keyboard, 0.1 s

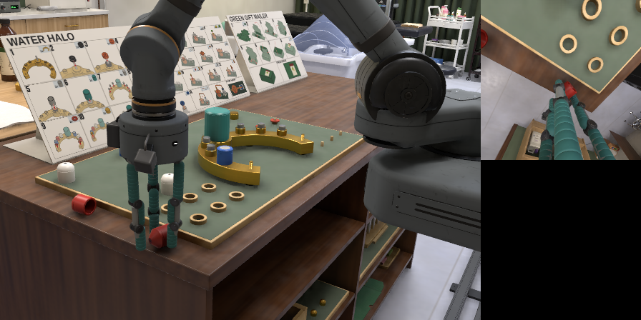R -118 404 722, 0 100 -1, 72 1 69, 39. Base. Camera 426, 1 35 94, 100 -4 0

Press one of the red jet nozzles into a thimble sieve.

> x3
